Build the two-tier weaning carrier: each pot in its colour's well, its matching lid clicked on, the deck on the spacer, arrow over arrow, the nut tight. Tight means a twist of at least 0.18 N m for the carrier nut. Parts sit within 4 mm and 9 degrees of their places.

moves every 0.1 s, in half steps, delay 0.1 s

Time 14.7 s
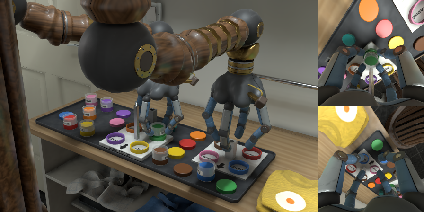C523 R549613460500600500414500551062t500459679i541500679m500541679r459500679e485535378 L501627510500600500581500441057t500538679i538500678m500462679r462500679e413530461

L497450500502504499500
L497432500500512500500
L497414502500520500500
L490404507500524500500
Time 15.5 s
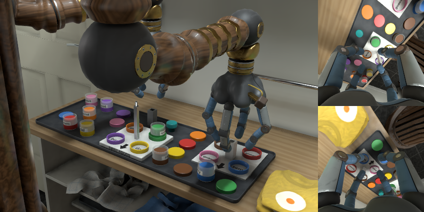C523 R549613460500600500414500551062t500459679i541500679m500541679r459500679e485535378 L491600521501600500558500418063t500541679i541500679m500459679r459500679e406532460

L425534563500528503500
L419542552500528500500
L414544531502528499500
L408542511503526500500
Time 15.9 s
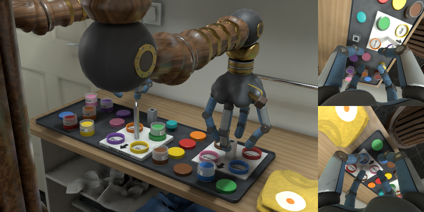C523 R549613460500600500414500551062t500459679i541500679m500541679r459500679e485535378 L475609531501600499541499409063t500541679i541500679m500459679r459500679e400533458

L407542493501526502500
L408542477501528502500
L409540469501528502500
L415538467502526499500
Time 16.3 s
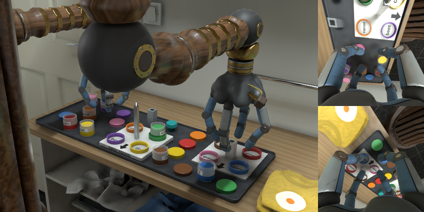C523 R548613460500600500414500551062t500459679i541500679m500541679r459500679e485535378 L455618527500600500520500402063t500541679i541500679m500459679r459500679e390535447

L436534472500520500500
L458526483501512502500
L483514493501506502500
L495504496
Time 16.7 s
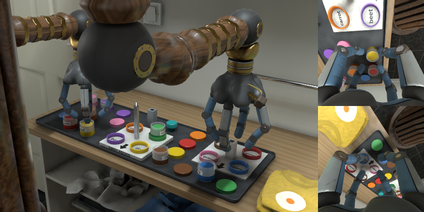C523 R548612460500600500414500551062t500459679i541500679m500541679r459500679e485535378 L445624523500600500509500400063t500541679i541500679m500459679r459500679e385535440

hold
hold
hold
L496504498500508500500
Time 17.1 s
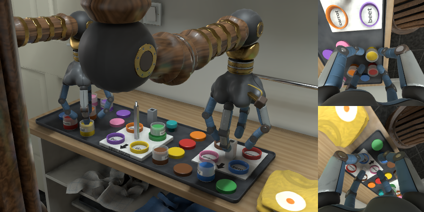C523 R549613460500600500414500551062t500459679i541500679m500541679r459500679e485535378 L445624523500600500509500400063t500541679i541500679m500459679r459500679e385535440

L496510498500518500500
L496512498500520500500
L497512500500518500500
L497520500500512500500
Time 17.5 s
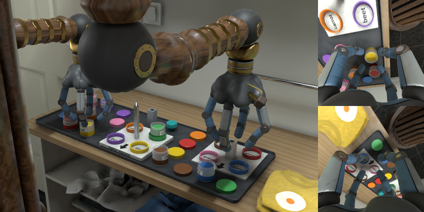C523 R548613460500600500414500551062t500459679i541500679m500541679r459500679e485535378 L444627523500600500495500400063t500541679i541500679m500459679r459500679e385535440

L497528500
L498524497
L499514498
L499506498
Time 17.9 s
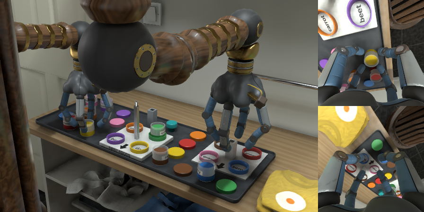C523 R548613460500600500414500551062t500459679i541500679m500541679r459500679e485535378 L444632523500600500493499400063t500541679i541500679m500459679r459500679e386535441

hold
hold
Lt500498500i498500500m500502500r502500500
Lt500492500i492500500m500508500r508500500
Lt500489500i489500500m500511500r512500500
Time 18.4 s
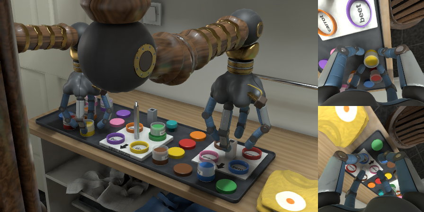C523 R548613460500600500414500551062t500459679i541500679m500541679r459500679e485535378 L444632523500600500493500400058t500539679i539500679m500461679r461500679e386535441

Lt500492500i492500500m500508500r508500500
Lt500496499i494500498m500506498r506500498
Lt500491496i487500494m500514494r514500494
Lt500486493i479500490m500521490r521500490
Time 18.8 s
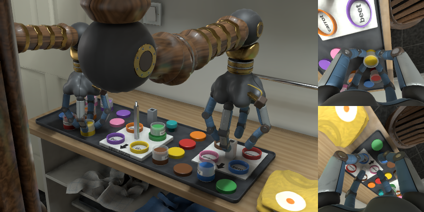C523 R548613460500600500414500551062t500459679i541500679m500541679r459500679e485535378 L444632523500600500493500400042t500531678i531500678m500469678r469500678e386535441

Lr521500490
Lt500487494
hold
hold
L499486496
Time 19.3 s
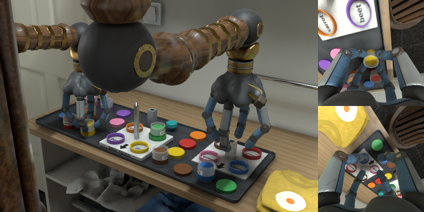C523 R548613460500600500414500551062t500459679i541500679m500541679r459500679e485535378 L444632523500600500493500400040t500530678i530500678m501471678r471500678e386535441

L503472490
L513460476502504499500
L526452460500508500500
L537448442500514500500m498519491r519501491
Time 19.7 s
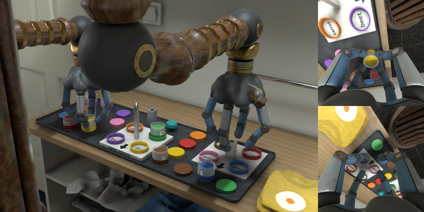C523 R548613460500600500414500551062t500459679i541500679m500541679r459500679e485535378 L447624518500600500490500400040t500530678i530500678m501471678r471499678e383535438

L546446430500520500500
L554444430500522500500
L559444434498522501500
L567444443497520500500
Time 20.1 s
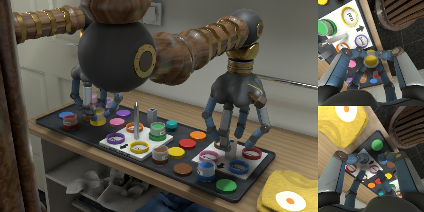C523 R548613460500600500414500551062t500459679i541500679m500541679r459500679e485535378 L459612503500600501475501403040t500530678i530500678m500471678r470500678e381535434

L574444452497520500500
L580446461498522501500
L583452468500522500500
L581482472499520498500
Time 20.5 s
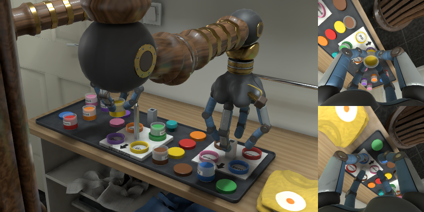C523 R549613460500600500414500551062t500459679i541500679m500541679r459500679e485535378 L479600494500600501457501409040t500530678i530500678m500471678r470500678e388535440

L573518475497520500500
L546558485499522498500
L517584496499520498500i481499491r519502490
L500574500499516498500
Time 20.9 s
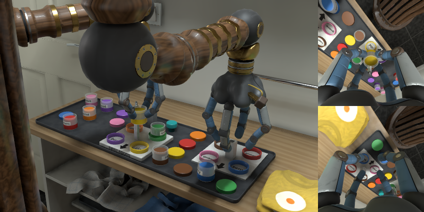C523 R549613460500600500414500551062t500459679i541500679m500541679r459500679e485535378 L488612491499600500445499416040t500530678i530500678m500471678r470500678e395535446

L496550501500510497500
L494526499500504497500
hold
hold
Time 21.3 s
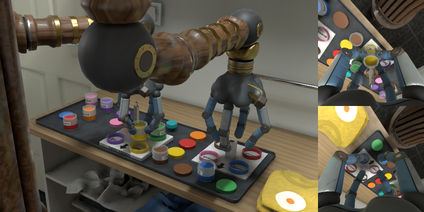C523 R548613460500600500414500551062t500459679i541500679m500541679r459500679e485535378 L488619491500600500441500419040t500530678i530500677m500471677r470500678e395535446

hold
hold
L499514498
L499526498
L496530498
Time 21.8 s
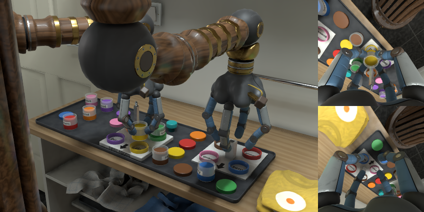C523 R549613460500600500414500551062t500459679i541500679m500541679r459500679e485535378 L488621491500600500442500419040t500530678i530500677m500471677r470500678e395535447

L497528500
L499524498
L499516498
L497512500
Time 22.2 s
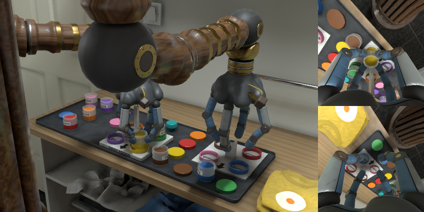C523 R549613460500600500414500551062t500459679i541500679m500541679r459500679e485535378 L488627491500600499442499419040t500530678i529500677m500471677r470500678e396535447

L497510500
hold
hold
hold
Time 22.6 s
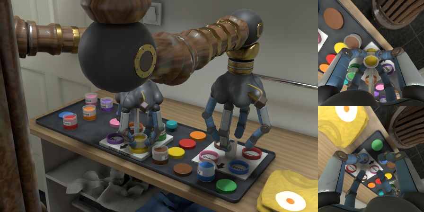C523 R549613460500600500414500551062t500459679i541500679m500541679r459500679e485535378 L488629491500600500442500419042t500531678i531500678m500470678r469500678e396535447

Lt500493497i490500496m500509496r510501496
Lt500501500i499500500m500501500r501500500
Li501500500m500499500r499500500
Lt500501500i501500500m500499500r499500500
Lt500502500i502500500m500498500r498500500
Lt500503500i502500500m500498500r498500500
Lt500504499i504500499m500496499r496500499
L499498498t500502500i503500500m500496500r497500500
Lt500502500i503500500r497500500
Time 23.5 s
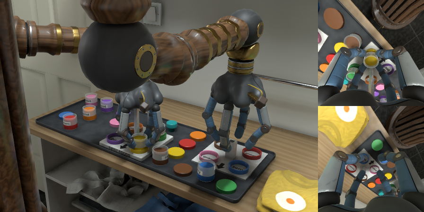C523 R549613460500600500414500551062t500459679i541500679m500541679r459500679e485535378 L488629491500600500442500419050t500535678i534500678m500466678r466500678e396535447

Lt500502501i503500501m500497501r498500501
Lr498500501
hold
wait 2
L497484500t500504500i504500500m500496500r496500500
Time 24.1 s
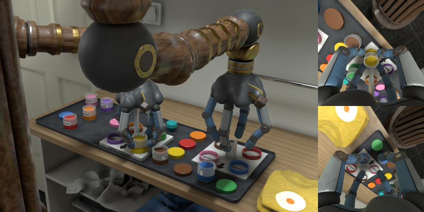C523 R549613460500600500414500551062t500459679i541500679m500541679r459500679e485535378 L488629491500600500442500419055t500537679i537500678m500463678r463500679e396535447

L497466500
L497448500500504500500
L497430500500506500500
L497412500500510500500
